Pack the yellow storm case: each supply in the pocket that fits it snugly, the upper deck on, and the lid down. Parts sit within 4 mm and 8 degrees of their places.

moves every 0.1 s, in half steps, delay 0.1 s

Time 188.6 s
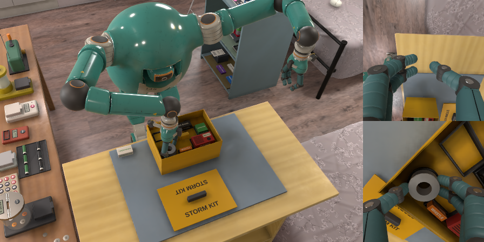C550 R490771440498600500531500595044t500469645i512530646m488531646e420693431 L611742500501600500536500407019t500519645i512482646m488483647e606693574

R498506499t500509498i500493499m500494499
R498502499t500499500i500499500m500499500
R499500502t500498500i500502500m500501500
R501498503500498500500t500498500i500503500m500502500
R497478503500490500500t500498500i500503500m500503500e496484505
R490456504502480501500t500499500e484472508
R466438510503476499500i500502500m500501500
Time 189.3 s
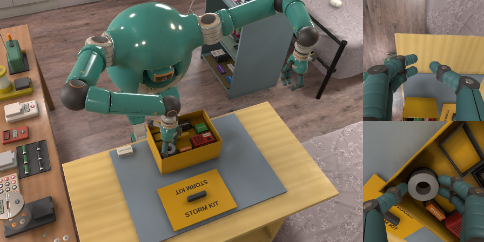C550 R490769440497600501527500596050t500466645i512532646m488533646e420692431 L611742500501600500536500407019t500519645i512482646m488483647e606693574

R439436516504476500500
R416456520504476502500t500499500
R407482522502476501500i500501500m500501500
R401508524504476500500m500501501e402504529
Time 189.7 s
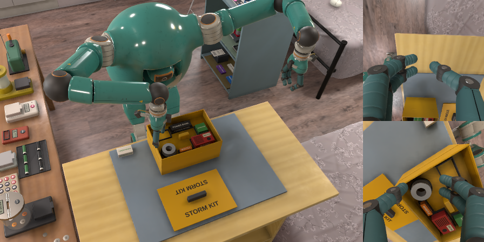C550 R478757444497600502509498600051t500465645i512534646m488534646e406687435 L611742500501600500536500407019t500519645i512482646m488483647e606693574

R403526525504476500500
R411546522504476502500
R419560519504478502500
R435570517503478499500
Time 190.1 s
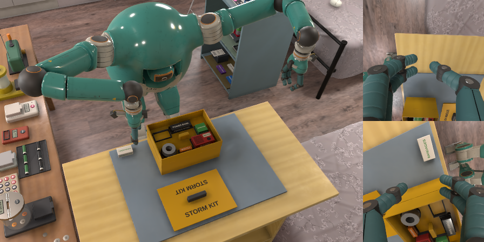C550 R457762449497600504491495599053t500465645i512534646m488535647e385690442 L611742500501600500536500407019t500519645i512482646m488483647e606692574

R453576513503476499500
R474566506503476499500
R488550502503478499500
R496526500502486501500
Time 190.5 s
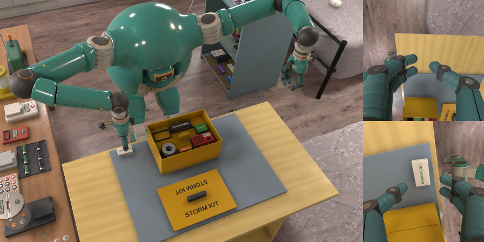C550 R446778452497600506473493596053t500465645i512534646m488535647e377696445 L611742500501600500536500407019t500519645i512482646m488483647e606692575

hold
R500500500
hold
R500502500t500504501i500496501m500496500
R501514498m500495500e506498496
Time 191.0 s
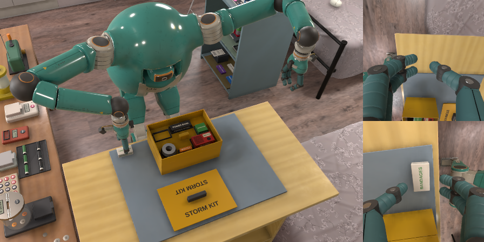C550 R446781452497600507467492594052t500465645i512534646m488534647e377698444 L611742500501600500536500407019t500519645i512482646m488483647e606692574

R500526496t500501500i500499500m500499500
R500532496t500505499i500496499m500496499
R501532498t500501500i500499500m500499500
R500526500t500507499i500495499m500495499
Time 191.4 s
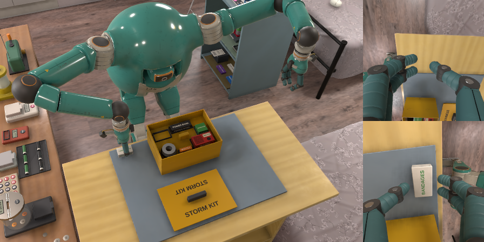C550 R446787451497600507467492594043t500470645i512530646m488530646e379700442 L611742500501600500536500407019t500519645i512482646m488483647e606692574

R500520500t500500501i500499500m500499500
R500512500t500499500
hold
Ri500501500
